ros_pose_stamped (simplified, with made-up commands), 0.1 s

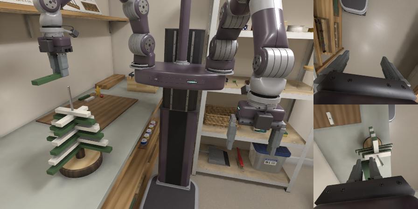R 391 -398 370, -1 1 -100, 4 100 1, 23. L 499 246 239, 0 0 -100, 0 100 0, 94. Base. Camera 953 82 531, -90 -19 -39, -22 98 2
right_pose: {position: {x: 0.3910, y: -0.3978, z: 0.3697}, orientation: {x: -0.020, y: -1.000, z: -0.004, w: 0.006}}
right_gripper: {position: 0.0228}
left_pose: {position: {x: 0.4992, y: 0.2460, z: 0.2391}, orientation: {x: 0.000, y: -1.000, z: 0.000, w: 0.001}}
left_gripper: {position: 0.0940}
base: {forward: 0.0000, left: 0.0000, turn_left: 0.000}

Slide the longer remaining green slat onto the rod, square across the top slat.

right_pose: {position: {x: 0.3884, y: -0.3884, z: 0.3681}, orientation: {x: -0.020, y: -1.000, z: -0.002, w: 0.003}}
right_gripper: {position: 0.0000}
left_pose: {position: {x: 0.4993, y: 0.2459, z: 0.2391}, orientation: {x: 0.000, y: -1.000, z: -0.001, w: 0.001}}
base: {forward: -0.0002, left: 0.0000, turn_left: 0.000}
